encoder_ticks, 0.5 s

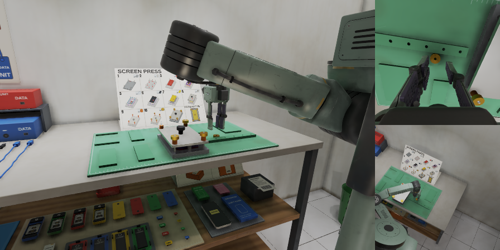R joints -74 108 83 115 70 89 -52, 642 98 65, -1 0 -100, -17 99 0, 34. Torso joints 592. Base. Camera -40 462 284, 90 -33 -28, -34 -94 1
1210,3282,2991,3358,2844,3057,1454,34,592,0,0,2048

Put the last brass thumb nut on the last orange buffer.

1221,3272,2990,3355,2855,3061,1351,34,591,0,0,2048
